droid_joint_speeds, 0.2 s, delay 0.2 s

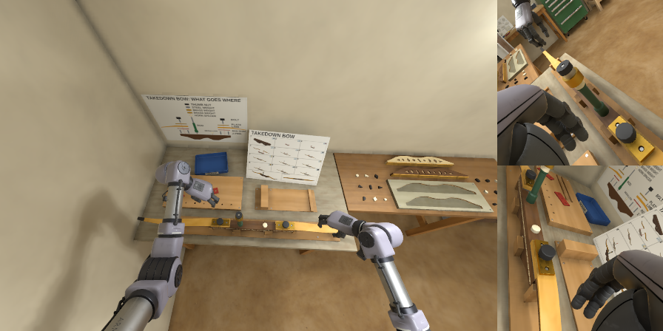R joints -10 32 109 55 -67 -41, 401 -334 186, 0 0 -100, 67 74 0, 45, tips 15 17 124, 23 77 125, 5 77 125, -11 40 66, -27 37 60. L joints 29 2 74 40 -108 -92, 512 188 210, 0 0 -100, 21 98 0, 50, tips 15 -15 124, 24 -80 126, 5 -80 125, -11 -40 66, -27 -37 59. Torso joints 719. Base. Head 0 58. Camera 229 0 968, 53 0 -85, 0 -100 0

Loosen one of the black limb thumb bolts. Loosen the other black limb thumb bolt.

[0.51, -0.38, -0.31, -0.07, -0.70, -0.63, 0.53, 0.000, 0.000, 0.000, 0.000, 0.000, 0.000, 0.000, 0.000, 0.000, 0.000, 0.000, 0.000, 0.000, 0.000, 0.000, 0.00, 0.00, 0.00, 0.00, 0.00, 0.00, 0.69, 0.002, -0.051, -0.007, -0.003, 0.023, -0.002, 0.000, 0.023, -0.005, 0.000, 0.000, -0.005, 0.000, 0.000, 0.000, 0.000, 0.000, 0.000, 0.00, 0.00, 0.00]
